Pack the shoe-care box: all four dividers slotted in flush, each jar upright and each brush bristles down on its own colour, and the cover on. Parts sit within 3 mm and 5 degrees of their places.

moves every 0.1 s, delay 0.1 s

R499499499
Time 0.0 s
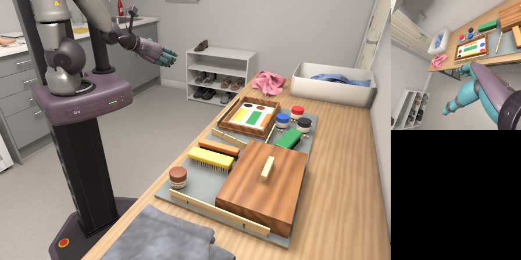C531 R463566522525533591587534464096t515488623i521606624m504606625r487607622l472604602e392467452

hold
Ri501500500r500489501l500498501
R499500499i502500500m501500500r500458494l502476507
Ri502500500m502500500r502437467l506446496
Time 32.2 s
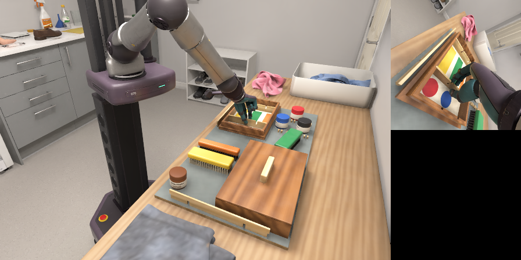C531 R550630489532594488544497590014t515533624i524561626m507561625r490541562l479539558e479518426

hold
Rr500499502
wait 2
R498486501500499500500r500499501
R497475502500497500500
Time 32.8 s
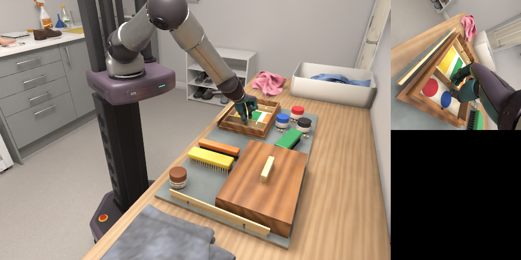C531 R550629489532594488544497590014t515533624i524561626m507561625r490541566l479539559e479517427

R496473506499492500500e501455534
R494479509498486500500e506459539
R492488512497481501500e511467540
R491493514496478501500e514475539
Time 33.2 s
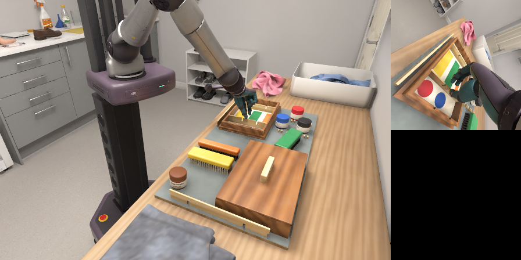C531 R549622491533594490535498594014t515533624i524561626m507561625r490540566l479539559e480504438

R490497515496476501500e514482535
R489498515496476501500e514487532
R490499515495475501500e513490529
R489499516495475501500e514491530
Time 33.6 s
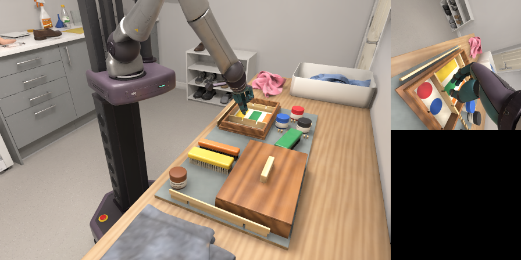C531 R546621495534594495510502600014t515533624i524561626m507561625r490540566l479539559e484499448

R490499516495475500500e514492531
R490499516496475500500e514492533
R490499516496475499500e513493534
R490499516496475499500e512494535
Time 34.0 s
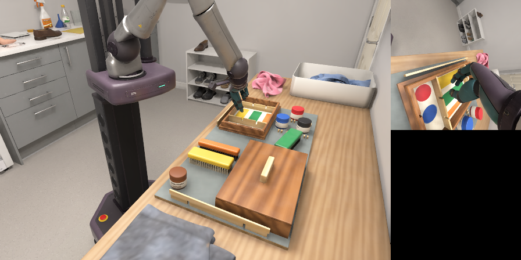C531 R544621501535594500482507598014t515533624i524561626m507561625r490540566l479539559e488496458

R490499516496476499500e511495534
R490500516496476499500e510496534
R490500516496475498500e509496534
R490499516496475498500e508497534
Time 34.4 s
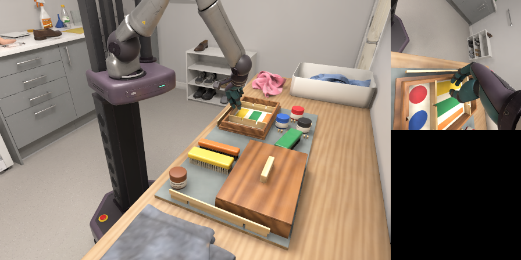C531 R541621506536593505457512589014t515533624i524561626m507561625r490540566l479539559e491495468

R490499516497475498500e507497534
R490499516497475497500e506498533
R490499516497475497500e505498533
R490500516497475497500e504498533
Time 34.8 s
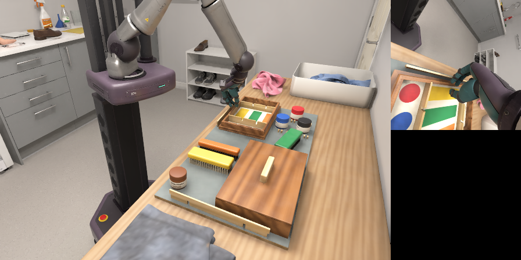C531 R538621511536593512434516574014t515533624i524561626m507561625r490540566l479539559e493494479

R490500515497476497500e503499533
R491501515497477497500e503500532
R492505512498481497500e504503527
R493509510499485498500e506506521
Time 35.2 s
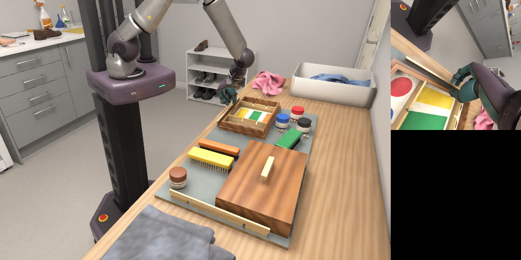C531 R536621516535592518418521554014t515533624i524561626m507561625r490540566l479539559e494494488

R495509506499491499500
R497506503
hold
hold
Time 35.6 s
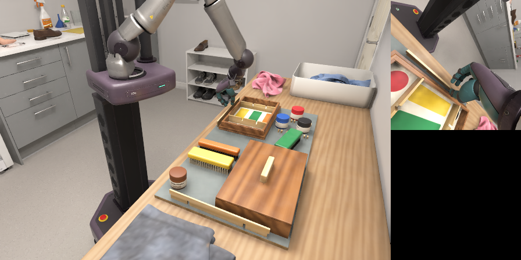C531 R534624518534592521413522545014t515533624i524561626m507561625r490540566l479539559e496495492

hold
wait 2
R499508501e505506506
R499515501e509511511
R499519501e511513511
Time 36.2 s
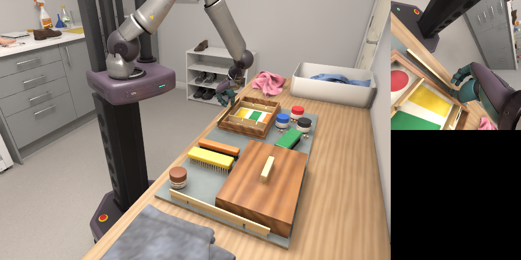C531 R534626519534592521413522545014t515533624i524561626m507561625r490540566l479539559e497496493

R499517501
R499511500
hold
hold
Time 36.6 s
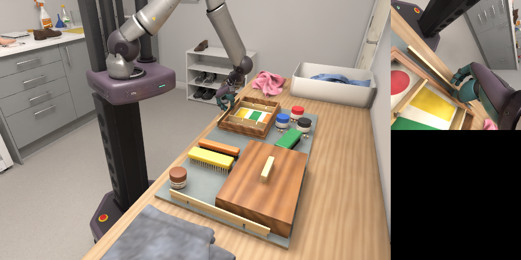C531 R534631519534592521413522545013t515533624i524561626m507561625r490540566l479539559e499499495

Rt500504500i500494500m500495500
hold
Rt500504500i500493500m500494500
Rt500504500i500493500m499494500
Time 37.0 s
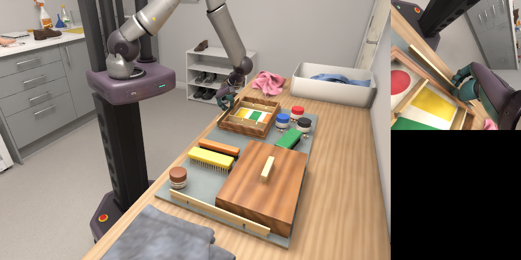C531 R534631519534592521413522545004t515537624i524556626m507556625r490540566l479539559e499499495

Rt500499500i499498499m499494500
Rt501505498i499497498m499498498r500500499
Rt501512496i498496498m500497497r500500497l500500498
Rt502518493i498494497m500496496
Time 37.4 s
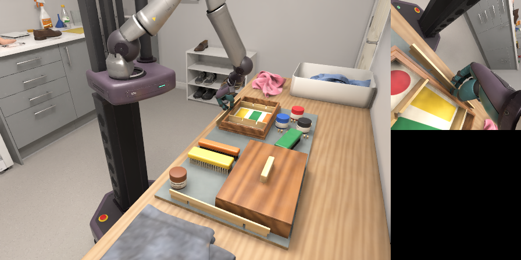C531 R534631519534592521413522545002t515537624i524554625m506554625r490540565l479539559e499499495

Rt502516494i498493497m500494497r500500497l501500497
Rt502514495i499492497m499493497r500500497l501501497
Ri499491497r500500497
R499498500m499492496r500500497l500500498
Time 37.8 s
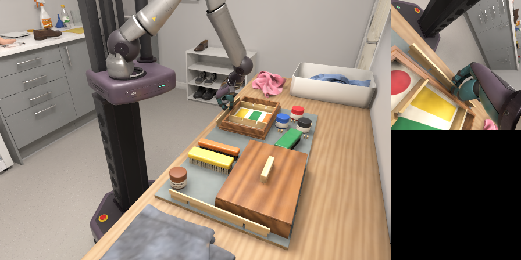C531 R534631519534592521413522545000t515539624i524554626m506554625r490540561l479540555e499499495

R499493500r500500497l500500498
R499486500
R499481500r500501497l500501498
R499479500
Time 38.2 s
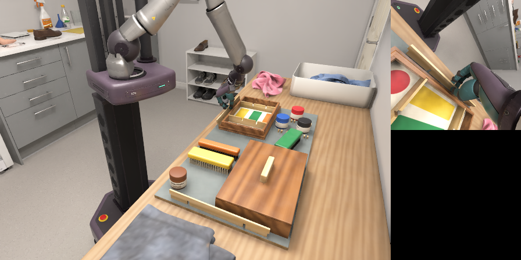C531 R535627519534592521413522545000t515539624i524553625m506554625r490540558l479540553e498497495

R499484500
R499490500t501514495r499501499l500501499
hold
hold
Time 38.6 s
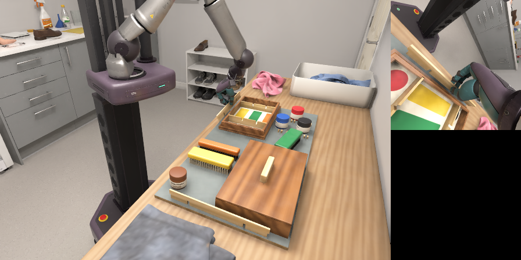C531 R535624519534592521413522545000t515539624i524553625m506554625r490541557l478541551e495495495

Rr500502499l500501499
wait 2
R502487498501500501500
R508477496502500503500
R521475489504500508500
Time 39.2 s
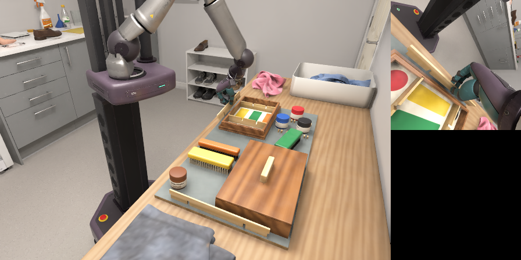C531 R535622519534592521413522545000t515539624i524553625m506554625r490543556l478542551e494494495

R534481482506500513500
R545489475508500517500
R549496473509500519500e541554488
R540504476508500516500e538555491
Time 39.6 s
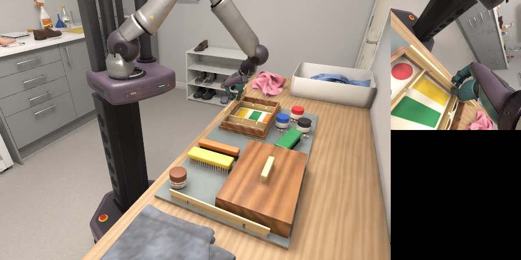C531 R545616513521594527411507546000t515539624i524553625m506554625r490543556l478542551e502503491

R528510483505500512500e529548493
R515510491e518532495
Re509517497
R501502499501500501500
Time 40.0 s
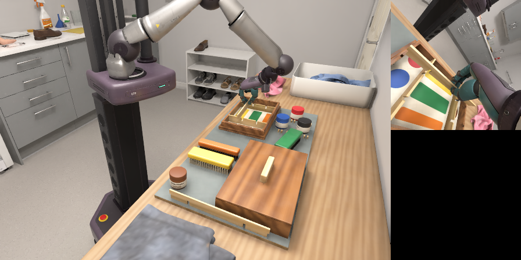C531 R554619508508594533411492546000t515539624i524553625m506554625r490543556l478542551e509515489

hold
hold
R499499500
hold
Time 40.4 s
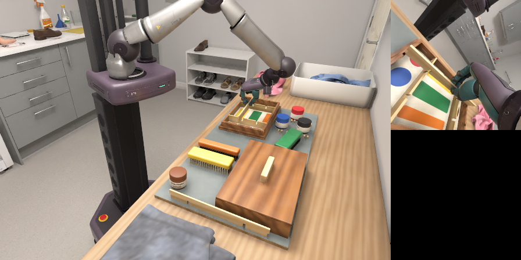C531 R554619508508594533411491546000t515539624i524553625m506554625r490543556l478542551e510515489

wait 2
R499501500500501499500
R499503501
R499504501500501500500
R498504501
R499503500
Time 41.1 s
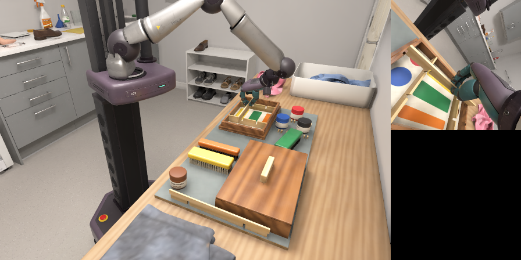C531 R555620508508594533412492546000t515539624i524553625m506554625r490543556l478542551e510516489

R499503500
hold
R500502500
R499502500
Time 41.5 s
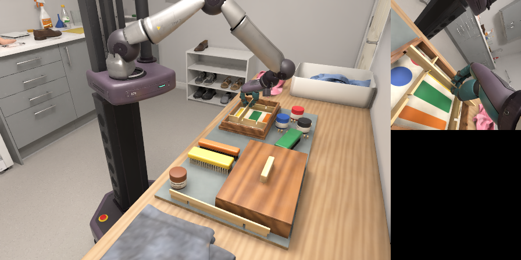C531 R555621508508594533412491546000t515539624i524553625m506554625r490543556l478542551e510517489

R498503500
R498504500
R498505500
R498505500
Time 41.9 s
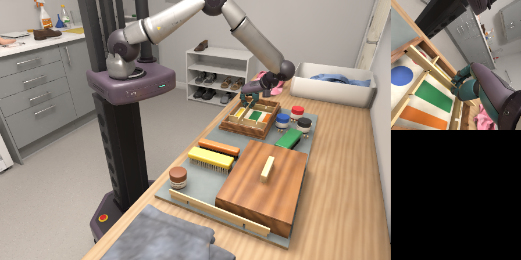C531 R555623508508594533412491546000t515539624i524553625m506554625r490543556l478542551e511518489

R498504501
hold
R498501501
hold
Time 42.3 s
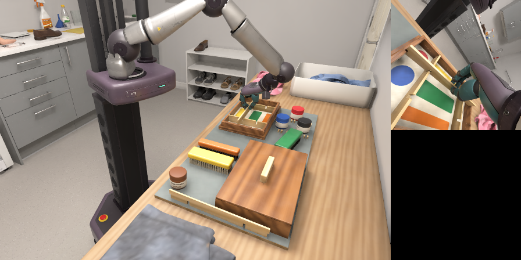C531 R554624508508594533412491547000t515539624i524553625m506554625r490543556l478542551e511518489

hold
hold
R498501500
R498502500
R498503500
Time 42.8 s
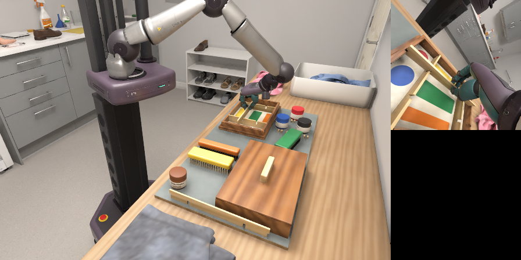C531 R554625508508594533412491546000t515539624i524553625m506554625r490543556l478542551e511519489

hold
R499501499
R500501499
R501500499
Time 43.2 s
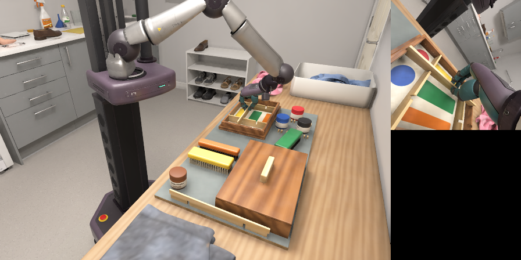C531 R554626508508594533412491546000t515539624i524553625m506554625r490543556l478542551e512519489

R501500499
R500500499
R498500499i497491497
R497500500
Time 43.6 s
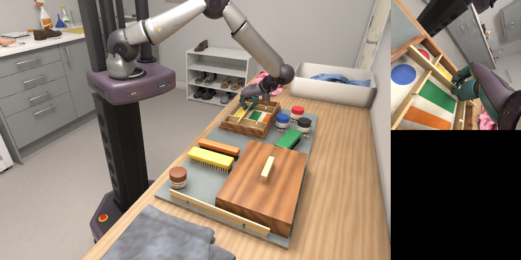C531 R555626508508594533412491546000t515539624i524553626m506554625r490543556l478542551e512520488

R497500501
R498500502
R499500502
R500500501
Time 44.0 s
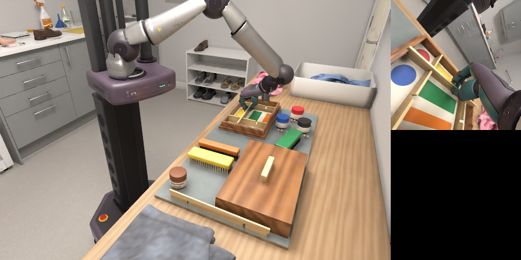C531 R554626508508594533412491547000t514538624i523553626m506554625r490543556l478542551e512520489

R499500500
hold
hold
hold
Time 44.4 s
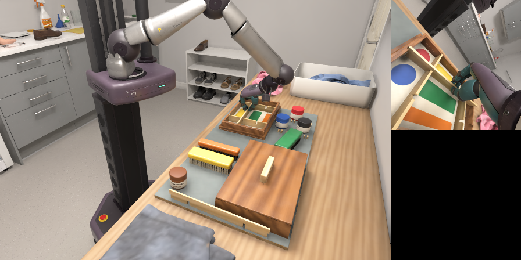C531 R554626508508594533412491547000t514538624i523553626m506554625r490543556l478542551e512520489

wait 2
R499499500499500500500
R499498500
hold
R499497500
R499498500499500501500
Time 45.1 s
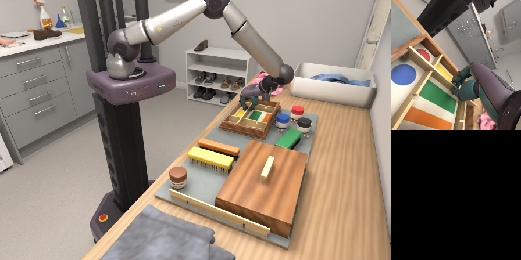C531 R555626508508594532412492547000t514538624i523553626m506554625r490543556l478542551e512520489

R498499500
R498500500499500501500
hold
R498501500499499500500
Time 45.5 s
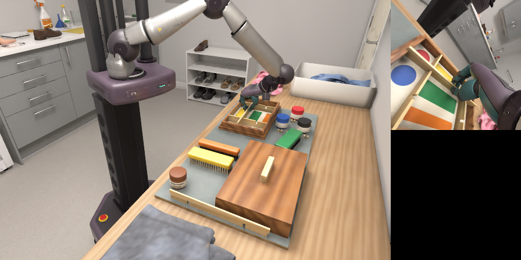C531 R554626508507595532412491547000t514538624i523553626m506554625r490543556l478542551e512520489

R498501501
R498502501499500500500
R499503501
R500504501m500494497
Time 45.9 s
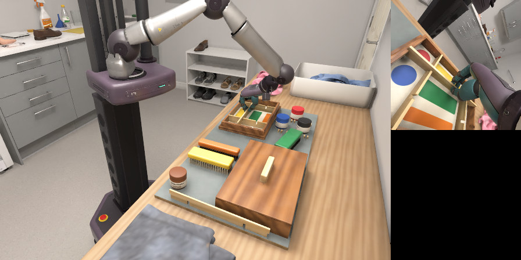C531 R554627508507595531412491546000t514538624i523553626m506554625r490543556l478542551e512520490

R500505501
R499505501
R499504501
hold
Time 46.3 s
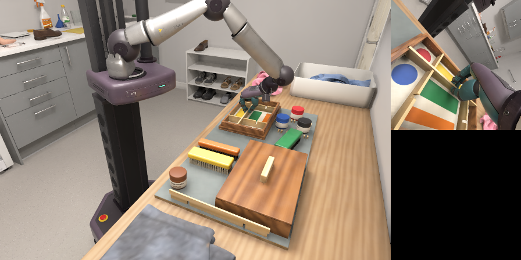C531 R555629508507595531412491547000t514538624i523553626m506554625r490543556l478542551e513522490

R499501501
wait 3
Rt501507498i499496498m500497499
Rt500499500i500499500m500499500
Rt500498500i500502500m500502500
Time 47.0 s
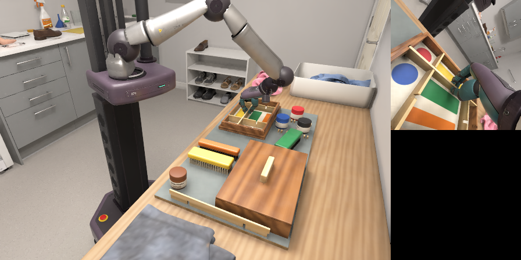C531 R555629508507595531412491547002t514537624i523554626m506554625r490543556l478542551e513522490

Rt500496500i500504500m500504500
Rt500495500i500509500m500506500r500499502l500499501
Ri500507500m500505500r500497503l501497503
Rt501499500i500504500r500498506l500499504
